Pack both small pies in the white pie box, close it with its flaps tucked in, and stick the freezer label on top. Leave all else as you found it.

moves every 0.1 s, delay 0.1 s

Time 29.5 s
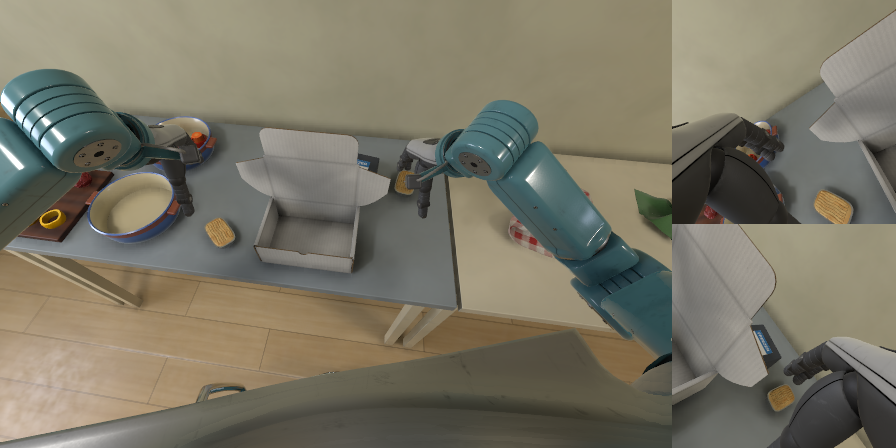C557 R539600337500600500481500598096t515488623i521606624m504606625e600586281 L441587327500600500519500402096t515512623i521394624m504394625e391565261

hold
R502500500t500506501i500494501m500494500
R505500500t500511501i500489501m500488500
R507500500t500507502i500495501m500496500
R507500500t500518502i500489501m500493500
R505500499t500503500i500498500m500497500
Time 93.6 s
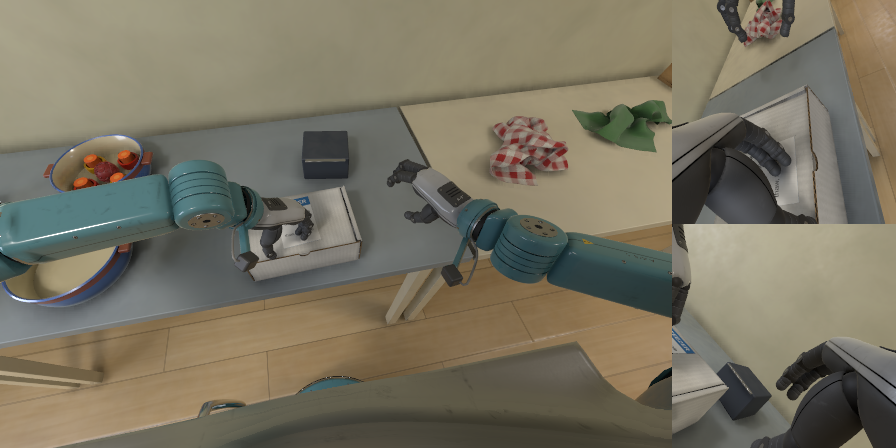C557 R534601331467581549456441568054t515512625i522581625m504582625e627567263 L479615313493600493429490431061t515491624i521415625m504415625e399559271

L485479497t500505500i500495500m500494500
L471480493i501500500m500500501
L458483490i500502500m500503500e468481474
L451486488m500502500e465480466
L449487488
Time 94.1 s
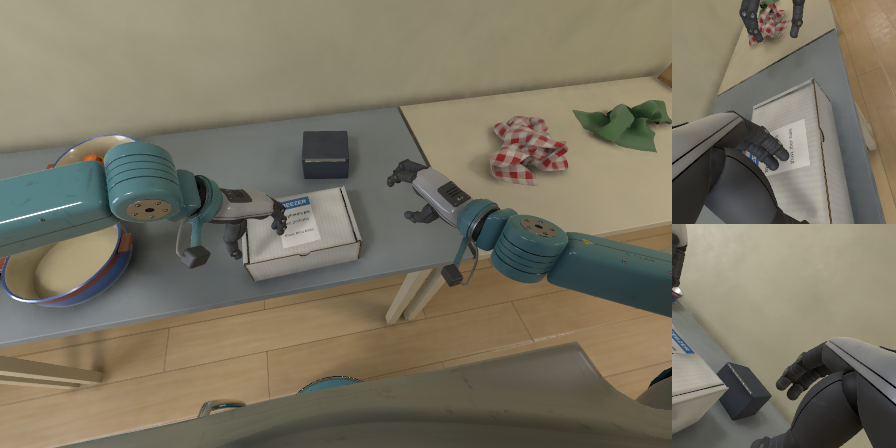C557 R534601331467581549456441568054t515512625i522581625m504582625e627567263 L463605309492599493429490431070t515496624i521411625m504410625e385550260

L449487488
L452488488
L462491491
L474494494
L487497497
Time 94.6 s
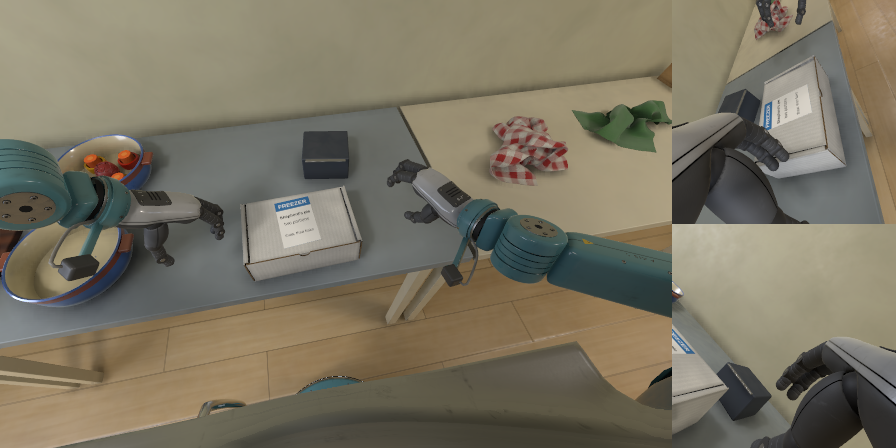C557 R534601331467581549456441568054t515512625i522581625m504582625e627567263 L441600303493599493428490431070t515496624i521411625m504410625e374543241

hold
hold
hold
hold
hold
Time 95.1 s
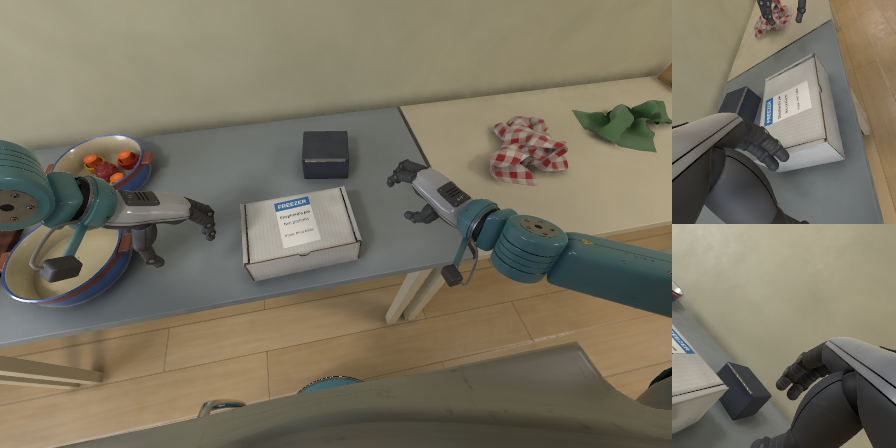C557 R534601331467581549456441568054t515512625i522581625m504582625e627567263 L440600303492599493428489431070t515496624i521411625m504410625e374543240

hold
hold
hold
hold
hold
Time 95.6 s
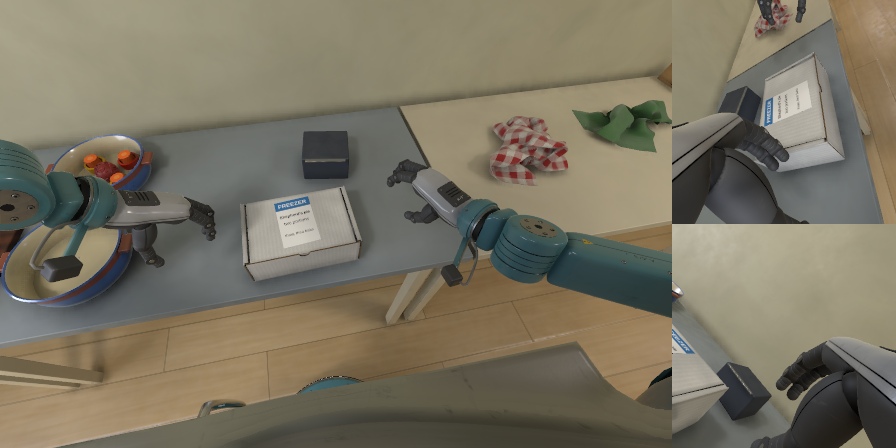C557 R534601331467581549456441568054t515512625i522581625m504582625e627567263 L440600303492599493428489431070t515496624i521411625m504410625e374543240

done
